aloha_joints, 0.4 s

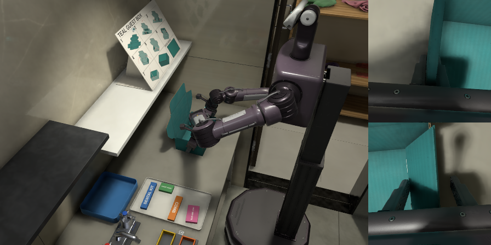R joints 1 13 -25 98 -8 -74 35, 496 -120 45, 37 0 -93, 0 -100 0, 67. L joints 67 29 -106 89 -49 -37 143, 494 103 20, 36 1 -93, 3 -100 0, 10. Torso joints 829. Base. Camera 52 1225 1276, 29 -69 -66, -93 -37 -2
[1.169, 0.509, -1.852, 1.552, -0.847, -0.644, 2.493, 0.09, 0.022, 0.221, -0.430, 1.714, -0.143, -1.291, 0.612, 0.61, 0.829, 0.000, 0.000, 0.000]

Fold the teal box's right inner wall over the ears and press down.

[1.158, 0.506, -1.869, 1.544, -0.808, -0.662, 2.478, 0.08, 0.013, 0.222, -0.413, 1.706, -0.152, -1.275, 0.605, 0.24, 0.828, 0.000, 0.000, 0.000]
